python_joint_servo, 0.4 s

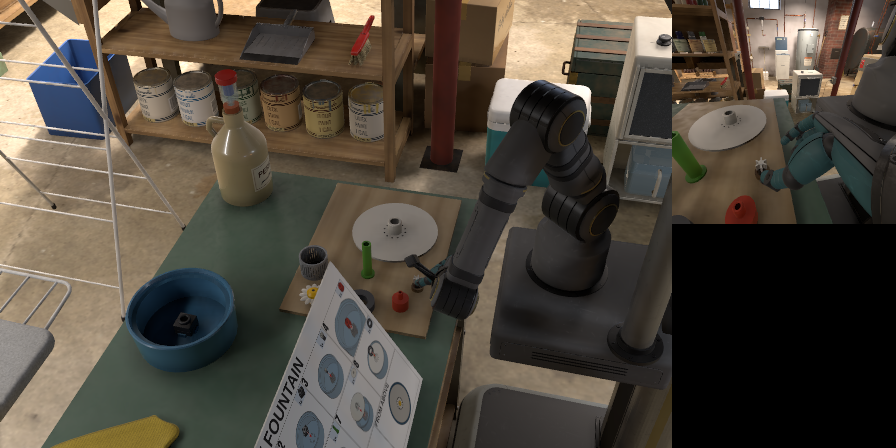R joints -49 20 5 131 139 -76 37, 305 81 71, 60 -34 -73, -50 -86 0, 29, tips 13 11 104, 12 68 105, 5 36 62. Torso joints 521. Base. Camera 151 1020 1063, 25 -70 -67, -96 -28 -6
arm.servo_j([-0.849, 0.353, 0.084, 2.295, 2.434, -1.325, 0.648])
arm.gripper.move(0.029)
arm.move_thumb(0.013, 0.011, 0.104)
arm.move_index(0.012, 0.068, 0.105)
arm.move_middle(0.005, 0.036, 0.062)
torso.move(0.521)
base.move(0.000, 0.000, 0.000)

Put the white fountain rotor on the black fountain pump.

arm.servo_j([-0.840, 0.382, 0.076, 2.284, 2.427, -1.309, 0.653])
arm.gripper.move(0.027)
arm.move_thumb(0.013, 0.013, 0.104)
arm.move_index(0.013, 0.065, 0.105)
